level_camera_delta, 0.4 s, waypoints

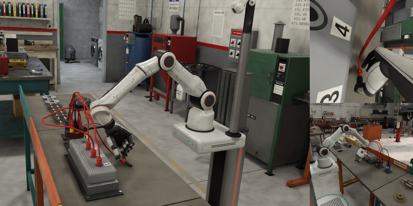R -115 717 1486, 40 82 -40, 26 31 91, 21, tips 24 37 155, 24 96 157, 9 62 105, -14 57 94, -30 56 85. Base. Camera 1622, 2 26 96, 100 -6 0

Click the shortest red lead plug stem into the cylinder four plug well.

R505508496499500501501t499500500i500500500m500500500r500500499l500500500 B500500500
